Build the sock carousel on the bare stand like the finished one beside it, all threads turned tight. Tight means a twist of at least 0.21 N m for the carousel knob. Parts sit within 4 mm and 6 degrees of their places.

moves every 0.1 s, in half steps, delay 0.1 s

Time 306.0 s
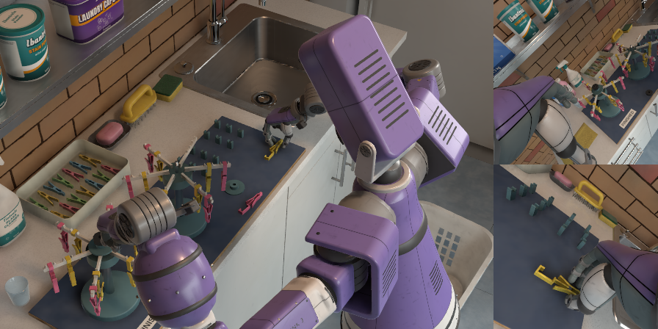C542 R525861666500600500414500551019t515530624i524564626m507564625r490540566e612784637 L450756471500600500562500422090t515506624i523401625m506401625r490460566e495764418

Rt500504501i500494500m500495500
hold
Rt500504500i500494500m500495500
Rt500506500i500493500m500494500
Rt500506500i500494500m500495500
Rt500502499i500498499m499499499
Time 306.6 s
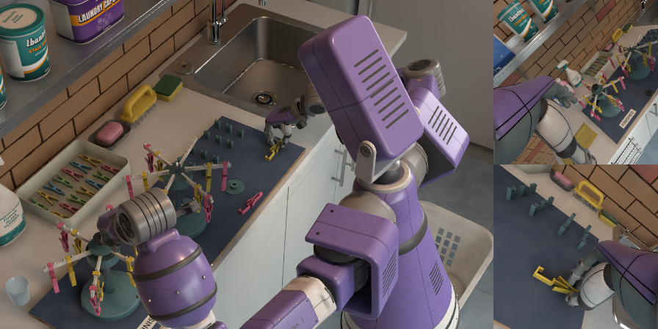C542 R524861666500600500414500551009t515533626i524556627m507557626r490540566e612784637 L450756471500600500562500422090t515506624i523401625m506401625r490460566e495764418

Rt500508497i499496498m499498498r500500499
Rt501513495i498494497m499495497r500500497
Rt502516494i498493497m500493497
Rt502515495i498492497r500500497
R500492500r500500497
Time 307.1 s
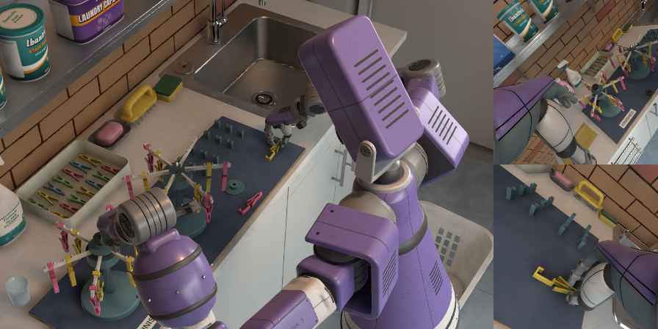C542 R525861666500600500414500551007t515535624i524556626m507557625r490540563e612784637 L450756471500600500562500422090t515506624i523401625m506401625r490460566e495764418

R500476500m499493497r500500497
R500462500r500500497
R500454500
R500458500r500501497
R500468500
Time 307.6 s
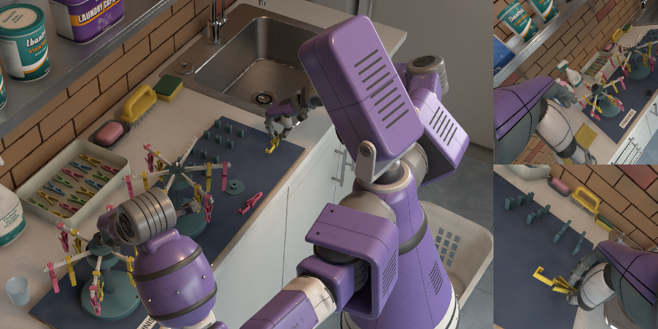C542 R525852666500600500414500551007t515535624i524556626m506557625r490541559e615780637 L450756471500600500562500422090t515506624i523401625m506401625r490460566e495764418

R500482500
R500492500r500501498
hold
hold
hold
